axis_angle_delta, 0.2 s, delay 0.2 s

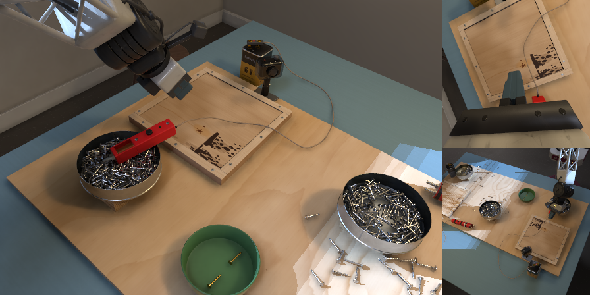R 1018 230 141, 56 -12 -82, -22 -98 0, 0. Camera 571 -215 601, 57 42 -70, 64 -77 6

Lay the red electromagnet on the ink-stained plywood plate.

position: -1.5 -0.3 0.2; rotation: -0.12 -0.80 -0.58 0.9; gripper: 4.0
